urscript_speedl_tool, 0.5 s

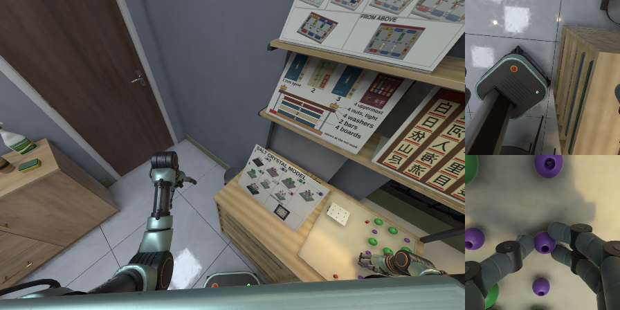R 614 867 83, 3 100 9, -80 -3 60, 12, tips 0 -15 145, 12 13 146, -12 15 147. L -233 654 335, 0 100 0, 65 0 76, 126, tips 0 75 145, 12 -74 147, -12 -74 147. Base. Camera 1674, 0 76 66, 100 0 0

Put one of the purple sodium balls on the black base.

speedl(in_tool([-0.028, 0.029, -0.077, 0.00, 0.00, 0.00]), a=5) # right
rq_move(255) # right
set_thumb([0.000, 0.000, 0.000]) # right
set_index([0.000, 0.000, 0.000]) # right
set_middle([0.000, 0.000, 0.000]) # right
speedl(in_tool([0.000, 0.000, 0.000, 0.00, 0.00, 0.00]), a=5) # left
rq_move(0) # left
set_thumb([0.000, 0.000, 0.000]) # left
set_index([0.000, 0.000, 0.000]) # left
set_middle([0.000, 0.000, 0.000]) # left
set_base([0.000, 0.000, 0.000])
